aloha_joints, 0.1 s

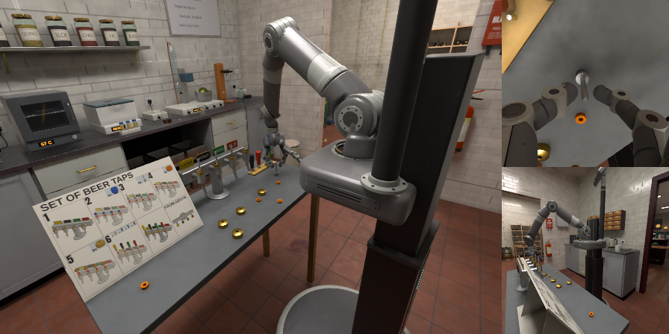R joints 6 51 -21 100 10 41 88, 560 -227 871, -6 -6 -100, -71 -70 8, 19, tips 0 -22 176, 30 123 159, 0 20 178, -30 124 157. Torso joints 846. Base. Camera -190 668 1392, 66 -62 -42, -70 -71 -6
[0.106, 0.885, -0.367, 1.737, 0.176, 0.722, 1.529, 0.12, 0.000, -0.022, 0.176, 0.030, 0.123, 0.159, 0.000, 0.020, 0.178, -0.030, 0.124, 0.157, 0.846, 0.000, 0.000, 0.000]

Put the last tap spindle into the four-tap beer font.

[0.106, 0.884, -0.367, 1.737, 0.176, 0.722, 1.530, 0.06, 0.000, -0.017, 0.176, 0.030, 0.125, 0.156, 0.000, 0.015, 0.178, -0.030, 0.125, 0.157, 0.846, 0.000, 0.000, 0.000]
